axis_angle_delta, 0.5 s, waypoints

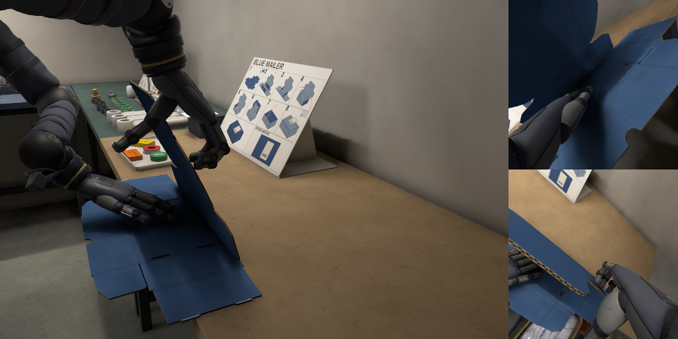R 392 -342 977, -36 -2 -93, 93 3 -36, 96, tips 17 -31 114, 23 81 105, 5 84 111, -14 79 106, -32 69 91. L 339 -157 773, 15 -5 -99, -94 32 -16, 30, tips 56 -104 75, 27 -144 97, 5 -154 101, -18 -145 98, -39 -119 90. Base. Camera 248 -892 1170, 43 84 -34, 89 -45 1

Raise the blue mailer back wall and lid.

right position: -6.7 -0.2 -4.5; rotation: 0.24 0.97 -0.01 0.4; thumb: 0.0 0.0 0.0; index: 0.0 -0.1 0.0; middle: 0.0 0.0 0.1; ring: 0.0 0.0 0.0; little: 0.1 0.0 0.1
left position: -0.1 0.1 -0.3; rotation: 0.36 0.93 0.07 1.2; gripper: 2.7; thumb: 0.0 0.0 0.0; index: 0.0 0.0 0.1; middle: -0.2 0.7 0.8; ring: 0.0 0.0 0.0; little: -0.1 -0.4 -0.5
base: 0.0 0.0 0.0
